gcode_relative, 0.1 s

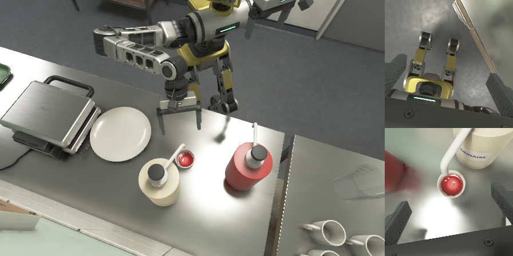R 457 -380 1089, 48 -14 -87, -28 -96 0, 110. L 340 -34 1277, 0 0 -100, 0 -100 0, 110. Camera 761 -501 1758, -39 21 -90, 44 90 2

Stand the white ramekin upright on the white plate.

T1 G91 G1 X2.8 Y0.8 Z-23.4
